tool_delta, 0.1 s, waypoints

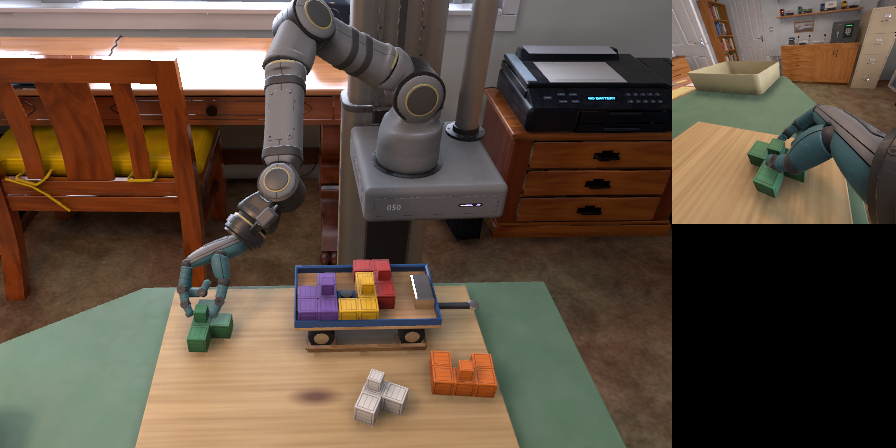R -182 607 632, -2 67 -74, -100 0 3, 12, tips 13 22 105, 13 56 106, 5 36 62. Camera 1519, 1 58 81, 100 -2 0

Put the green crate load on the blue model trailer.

R500500500500501500493t500505500i500494500m500499499
